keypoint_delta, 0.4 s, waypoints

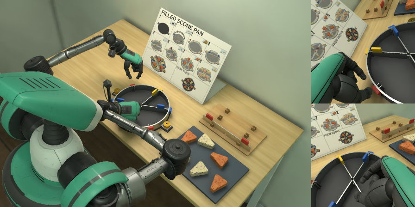R -86 1058 931, -1 74 67, 100 2 0, 9, tips 15 30 125, 15 64 126, 7 43 74, -10 40 66, -21 39 59. L -86 1055 1113, -2 99 -16, -100 -2 0, 9, tips 15 -30 124, 15 -64 125, 6 -43 74, -10 -40 66, -21 -39 60. Base. Camera 2002, 1 75 67, 100 -1 0

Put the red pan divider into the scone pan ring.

R499500501505501500496501501t500500500i500500500m499500500r500500500l500500500 L499501501500500501500499501t500500500i500500500m500500499r500500500l500500500 B513471539
